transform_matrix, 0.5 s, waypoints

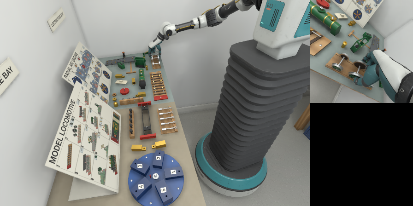R 416 -610 904, 0 0 -100, 98 -18 0, 35, tips 15 12 124, 15 80 125, 6 44 74, -10 40 66, -22 39 60. Base. Camera 734 599 1553, -17 -72 -67, -95 29 -8
matrix: 0.178 0.984 0.000 0.416 0.984 -0.178 0.001 -0.610 0.001 0.000 -1.000 0.904; gripper: 0.035; thumb: 0.015 0.012 0.124; index: 0.015 0.080 0.125; middle: 0.006 0.044 0.074; ring: -0.010 0.040 0.066; little: -0.022 0.039 0.060
base: 0.000 0.000 0.000

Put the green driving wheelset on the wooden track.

matrix: 0.178 0.984 -0.001 0.416 0.984 -0.178 0.001 -0.610 0.001 -0.001 -1.000 0.904; gripper: 0.017; thumb: 0.016 0.037 0.120; index: 0.017 0.054 0.120; middle: 0.006 0.044 0.069; ring: -0.010 0.040 0.061; little: -0.020 0.039 0.055
